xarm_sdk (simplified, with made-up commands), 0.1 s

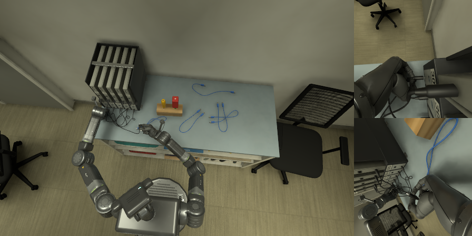R 545 179 105, 6 100 4, 58 0 -82, 0, tips 18 36 106, 19 55 108, 7 45 63, -10 42 56, -22 42 51. L 672 456 16, 52 -32 -79, 24 -84 49, 0, tips 15 -37 105, 19 -51 108, 6 -45 63, -11 -43 56, -22 -42 51. Base. Camera 157 -118 1354, 35 3 -93, 9 -100 1
right.set_servo_cartesian([544.8, 179.5, 104.5, -87.2, -35.3, -5.0])
right.set_gripper_position(0)
right.move_thumb(17.5, 35.6, 106.0)
right.move_index(18.8, 54.7, 108.1)
right.move_middle(6.8, 44.8, 63.1)
right.move_ring(-9.8, 42.2, 55.9)
right.move_little(-21.9, 41.6, 50.8)
left.set_servo_cartesian([672.0, 455.6, 16.0, 148.0, -21.1, 28.6])
left.set_gripper_position(0)
left.move_thumb(15.1, -37.0, 104.6)
left.move_index(19.2, -51.3, 107.7)
left.move_middle(6.2, -44.8, 63.1)
left.move_ring(-10.5, -43.3, 56.3)
left.move_little(-21.9, -41.8, 50.8)
base.move(0.0, 0.0, 0.0)

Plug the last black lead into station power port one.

right.set_servo_cartesian([544.9, 179.3, 104.5, -87.2, -35.3, -5.0])
right.move_thumb(19.1, 47.6, 99.7)
right.move_index(21.6, 43.2, 100.5)
right.move_middle(6.8, 44.9, 63.1)
right.move_ring(-9.9, 42.3, 55.8)
right.move_little(-21.4, 41.2, 51.1)
left.set_servo_cartesian([675.1, 453.2, 19.3, 147.9, -21.1, 28.6])
left.move_thumb(18.8, -47.8, 99.6)
left.move_index(21.5, -40.3, 100.5)
left.move_middle(6.1, -44.8, 63.1)
left.move_ring(-10.7, -43.6, 56.1)
left.move_little(-21.5, -41.8, 50.7)
base.move(0.1, 0.0, 0.0)
